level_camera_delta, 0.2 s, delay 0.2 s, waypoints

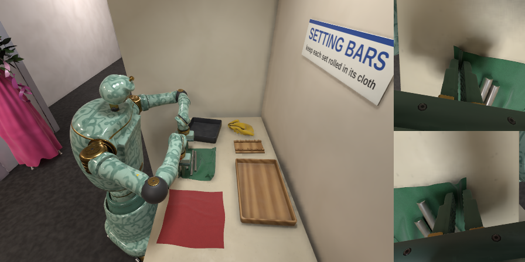R -125 768 723, -1 100 0, -100 -1 10, 13. L -111 768 920, -1 100 0, 100 1 -7, 6. Base. Camera 786, -3 57 82, 100 5 0

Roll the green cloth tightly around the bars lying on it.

R497499501500500500507 L497500501500500500514 B500500500
